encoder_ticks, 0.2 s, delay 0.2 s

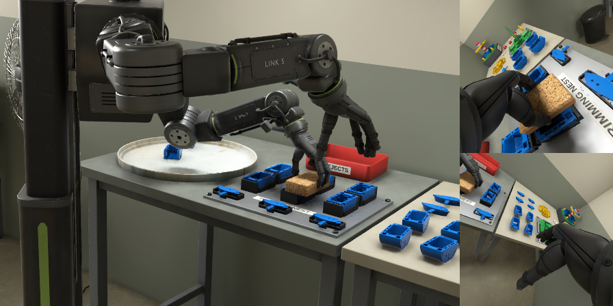R joints 107 87 -103 124 84 -57 15, 450 -312 250, 0 0 -100, 91 42 0, 81, tips 13 -10 103, 18 89 104, 3 90 105, -11 90 102, -24 88 86. L joints 18 22 -25 110 -144 78 172, 489 100 64, 0 0 -100, -74 67 0, 55, tips 12 -5 104, 19 -73 105, 5 -74 105, -9 -36 47, -18 -35 43. Torso joints 745. Base. Camera 144 -1396 553, 10 96 -27, 100 -9 4
3262,3036,880,3460,3003,1404,2219,81,13,-10,103,18,89,104,3,90,105,-11,90,102,-24,88,86,2257,2303,1762,3300,408,2938,4008,55,12,-5,104,19,-73,105,5,-74,105,-9,-36,47,-18,-35,43,745,0,0,2048

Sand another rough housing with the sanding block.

3261,3036,879,3457,3004,1406,2217,81,13,-10,103,18,89,104,3,90,105,-11,90,102,-24,88,86,2204,2351,1786,3353,431,2925,4007,40,16,-51,90,18,-50,103,4,-51,100,-9,-35,47,-18,-34,44,746,0,0,2048
